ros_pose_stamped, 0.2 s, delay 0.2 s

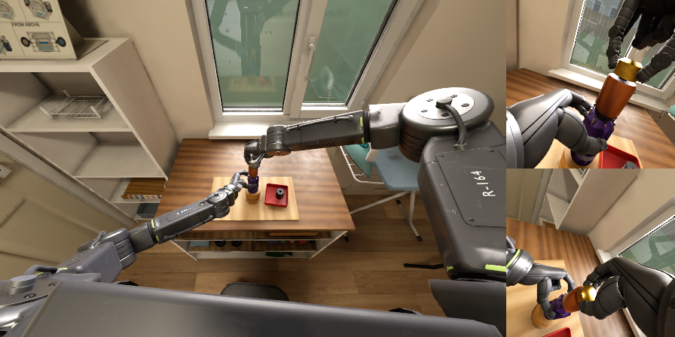R 534 41 268, -1 0 -100, 73 69 -1, 21, tips 11 21 104, 20 54 106, 5 56 105, -8 36 47, -19 35 42. L 536 47 162, 41 -77 -50, -88 -47 0, 40, tips 13 -10 105, 20 -63 105, 5 -63 105, -8 -35 47, -18 -35 42. Base. Head 5 52. Camera 129 8 763, 61 5 -79, 8 -100 0
right_pose: {position: {x: 0.5338, y: 0.0412, z: 0.2680}, orientation: {x: -0.395, y: -0.919, z: 0.004, w: 0.004}}
right_gripper: {position: 0.0213}
right_thumb: {thumb_x: 0.0109, thumb_y: 0.0213, thumb_z: 0.1043}
right_index: {index_x: 0.0201, index_y: 0.0541, index_z: 0.1055}
right_middle: {middle_x: 0.0046, middle_y: 0.0562, middle_z: 0.1049}
right_ring: {ring_x: -0.0085, ring_y: 0.0362, ring_z: 0.0470}
right_little: {little_x: -0.0188, little_y: 0.0353, little_z: 0.0424}
left_pose: {position: {x: 0.5357, y: 0.0468, z: 0.1621}, orientation: {x: 0.741, y: -0.447, z: 0.430, w: 0.259}}
left_gripper: {position: 0.0403}
left_thumb: {thumb_x: 0.0126, thumb_y: -0.0103, thumb_z: 0.1046}
left_index: {index_x: 0.0200, index_y: -0.0631, index_z: 0.1053}
left_middle: {middle_x: 0.0054, middle_y: -0.0633, middle_z: 0.1049}
left_ring: {ring_x: -0.0081, ring_y: -0.0352, ring_z: 0.0473}
left_little: {little_x: -0.0184, little_y: -0.0353, little_z: 0.0425}
base: {forward: 0.0000, left: 0.0000, turn_left: 0.000}
head: {pan: 0.080, tilt: 0.906}

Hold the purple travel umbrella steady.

right_pose: {position: {x: 0.5348, y: 0.0430, z: 0.2674}, orientation: {x: -0.703, y: -0.711, z: -0.002, w: 0.001}}
right_gripper: {position: 0.0064}
right_thumb: {thumb_x: 0.0130, thumb_y: 0.0376, thumb_z: 0.1002}
right_index: {index_x: 0.0186, index_y: 0.0455, index_z: 0.1028}
right_middle: {middle_x: 0.0046, middle_y: 0.0472, middle_z: 0.1020}
right_ring: {ring_x: -0.0086, ring_y: 0.0359, ring_z: 0.0469}
right_little: {little_x: -0.0186, little_y: 0.0353, little_z: 0.0423}
left_pose: {position: {x: 0.5367, y: 0.0467, z: 0.1620}, orientation: {x: 0.741, y: -0.446, z: 0.430, w: 0.260}}
left_gripper: {position: 0.0256}
left_thumb: {thumb_x: 0.0157, thumb_y: -0.0426, thumb_z: 0.0958}
left_index: {index_x: 0.0180, index_y: -0.0472, index_z: 0.1015}
left_middle: {middle_x: 0.0043, middle_y: -0.0483, middle_z: 0.1002}
left_ring: {ring_x: -0.0082, ring_y: -0.0354, ring_z: 0.0472}
left_little: {little_x: -0.0181, little_y: -0.0353, little_z: 0.0423}
base: {forward: 0.0000, left: 0.0001, turn_left: 0.000}
